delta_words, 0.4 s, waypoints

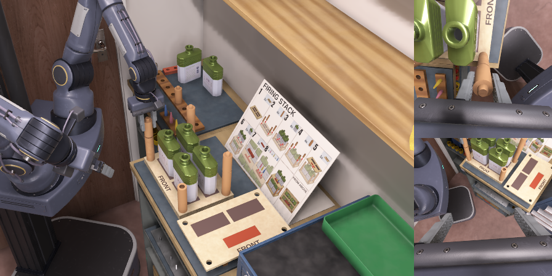R -275 861 847, 21 84 50, 93 0 -38, 110. L -184 1107 1282, 0 100 0, -89 0 -46, 29. Base. Camera 1300, 1 67 74, 100 -1 0

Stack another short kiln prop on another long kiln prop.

R right 0 tipaway 0 L down 4 tipaway 0 open 11 B500500500
